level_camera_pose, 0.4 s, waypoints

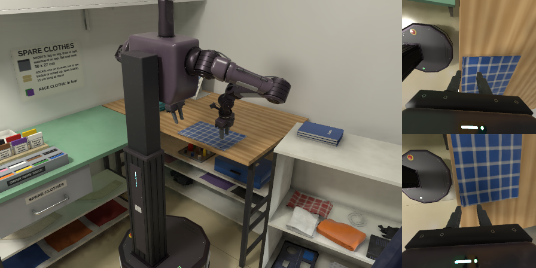R 139 769 1599, 2 97 24, 63 -20 75, 36. L -112 770 1789, 24 97 7, 62 -21 76, 36. Base. Camera 1661, 1 43 90, 100 -2 0
R535692650502597524563480575036 L472692697524597507562479576036 B500500500

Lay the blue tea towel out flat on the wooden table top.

R535700650501599513563489577018 L477699702513599504564489576020 B501500500
